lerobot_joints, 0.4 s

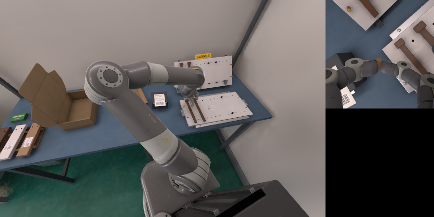R joints -42 51 -92 132 71 67 30, 507 -236 131, 45 -16 -88, -77 -57 -29, 1, tips 0 -14 157, 30 96 176, 0 10 159, -30 96 176. Torso joints 734. Base. Head -23 53. Camera 9 127 746, 56 -24 -79, -39 -92 0
{"j1.pos": -41.9, "j2.pos": 51.0, "j3.pos": -91.6, "j4.pos": 132.0, "j5.pos": 70.7, "j6.pos": 66.6, "j7.pos": 30.0, "grip.pos": 1, "thumb_x.pos": 0.0, "thumb_y.pos": -13.9, "thumb_z.pos": 156.8, "index_x.pos": 30.3, "index_y.pos": 95.6, "index_z.pos": 175.7, "middle_x.pos": 0.0, "middle_y.pos": 10.3, "middle_z.pos": 159.2, "ring_x.pos": -30.3, "ring_y.pos": 95.7, "ring_z.pos": 175.6, "t1.pos": 734.2, "forward.pos": 0.0, "left.pos": 0.0, "turn_left.pos": 0.0, "pan.pos": -22.8, "tilt.pos": 52.6}

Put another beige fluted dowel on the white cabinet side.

{"j1.pos": -38.7, "j2.pos": 53.3, "j3.pos": -91.3, "j4.pos": 130.0, "j5.pos": 51.2, "j6.pos": 73.3, "j7.pos": 43.6, "grip.pos": 0, "thumb_x.pos": 0.0, "thumb_y.pos": 7.7, "thumb_z.pos": 141.6, "index_x.pos": 30.3, "index_y.pos": 95.3, "index_z.pos": 175.9, "middle_x.pos": 0.0, "middle_y.pos": -23.8, "middle_z.pos": 131.8, "ring_x.pos": -30.3, "ring_y.pos": 95.3, "ring_z.pos": 175.8, "t1.pos": 734.9, "forward.pos": 0.1, "left.pos": 0.0, "turn_left.pos": 0.0, "pan.pos": -22.7, "tilt.pos": 52.6}
